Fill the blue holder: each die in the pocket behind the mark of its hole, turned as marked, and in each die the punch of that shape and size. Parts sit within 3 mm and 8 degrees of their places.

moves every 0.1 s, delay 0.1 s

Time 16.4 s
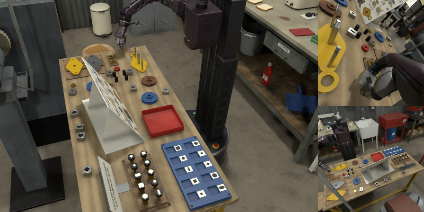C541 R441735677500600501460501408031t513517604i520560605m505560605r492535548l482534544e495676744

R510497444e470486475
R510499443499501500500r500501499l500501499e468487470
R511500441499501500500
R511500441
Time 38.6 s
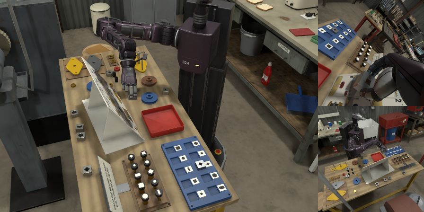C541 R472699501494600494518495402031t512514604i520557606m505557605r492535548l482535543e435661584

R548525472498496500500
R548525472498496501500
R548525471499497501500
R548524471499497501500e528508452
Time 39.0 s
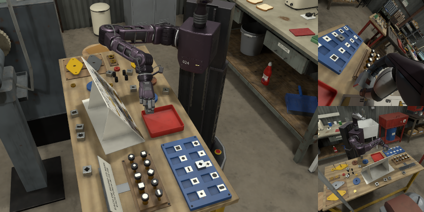C541 R491709490495600492523494403031t512514604i520557606m505557605r492535548l482535543e441663565

R548524471499497500500
R548524472498497500500
R548524472
R548524472499498501500
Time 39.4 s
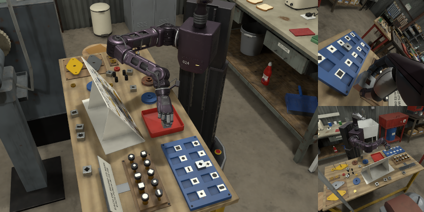C541 R510719479495599491527493404031t512514604i520557606m505557605r492535548l482535543e453667547

R548524471499497501500e542517465
R546526472498497501500e543519469
R541529475498498501500
R532531481499498501500
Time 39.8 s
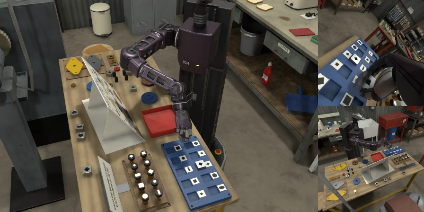C541 R526728469494599491530493405031t512514604i519557606m505557605r492535548l482535543e469675533

R521532488
R511527494499499500500
R504521498e508513497
R500513499
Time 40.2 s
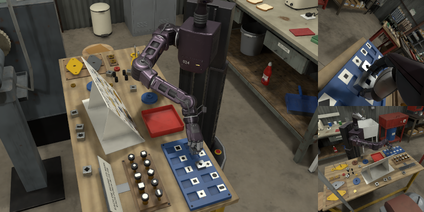C541 R538742462494599490532492406031t512514604i519557606m505557605r492535548l482535543e480684528

hold
Ri499487496m499487495r500501499
hold
hold
hold
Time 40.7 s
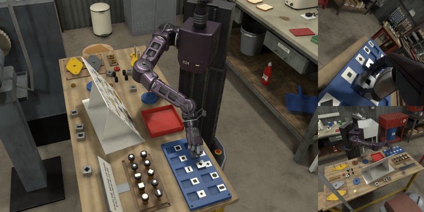C541 R538745462494599489532492406031t512514604i520557606m505557605r492536547l482535543e480685528

hold
R500499502
hold
hold
R500499501
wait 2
R502499501499500501500
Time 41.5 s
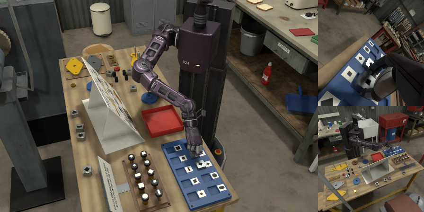C541 R538745462494599489532492406031t512514604i520557606m505557605r492536547l482535543e480686528

R503498501498500501500
R503499501498499501500
R502501500
R501502501500500500500
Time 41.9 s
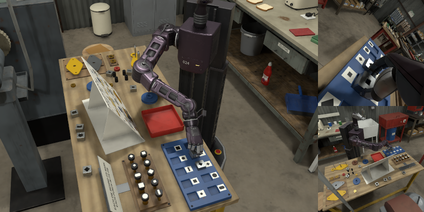C541 R538745462493599488532490406031t512514604i520557606m505557605r492536547l482535543e480686528

R502501503501500499500
R502501503505500498500
R500503500510500496500
R499504498510500495500
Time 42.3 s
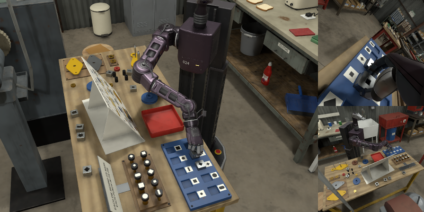C541 R539746463495599490533492406031t512514604i520557606m505557605r492536547l482535543e480686528

R500504499
R500503500502500499500
R500503500
R500502500
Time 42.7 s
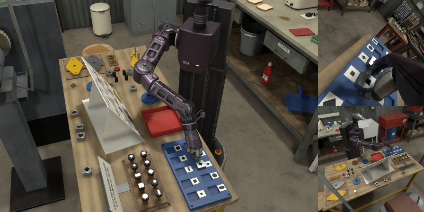C541 R538748462499600499533499405031t512514604i520557606m505557605r492536547l482535543e482687527

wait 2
R500501501t501513498i499493498m500493497
Rt499500500i499500500m500499500
R500501502t500498500i500502500m500502500
R500499503t500496500i500504500m500504500
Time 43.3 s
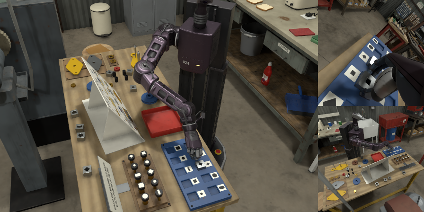C541 R538749462499600499533499405033t512513605i520558606m505558605r492536547l482535543e482687527

R499492503t500495500i500509500m500508500r500500501l500500501
R499481502t500498500i500509499m500508499r500499505l500499503
R497469502500499500500t500502500i500506499r500499504e494478500
R494460503500498500500i500501500m500501500l501499504e489472503
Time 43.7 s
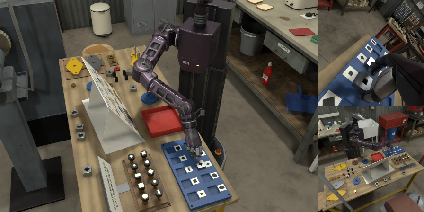C541 R538746462499600499532499405044t512509605i520566606m505565605r492535548l482534544e480685528

R488453505500497500500i500498500r500498503l501499503
R483450507500496500500r500498503l501499503
R478449508500496500500t500501500
R476449508500496500500r500500502
